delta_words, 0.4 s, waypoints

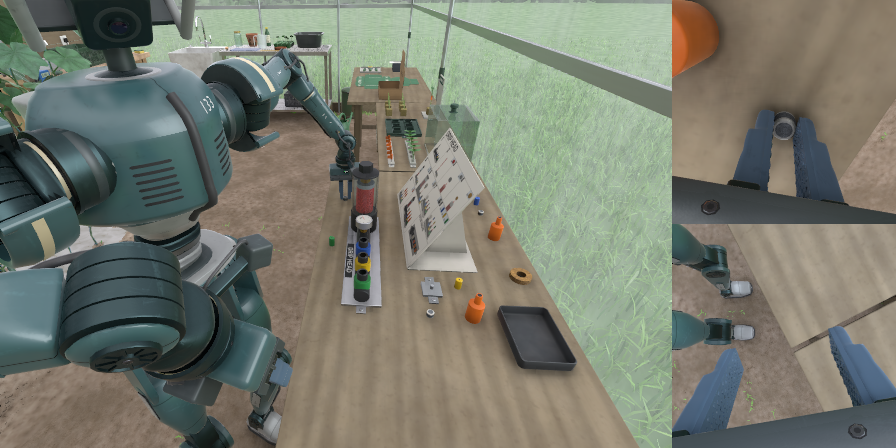R -97 345 230, 15 90 40, 94 -1 -35, 66. L 28 628 1111, 1 100 0, -100 1 -8, 17. Base. Camera 648, -1 56 83, 100 1 0

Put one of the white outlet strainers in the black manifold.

R right 0 tipaway 0 L right 1 up 23 near 1 close 5 B500500500
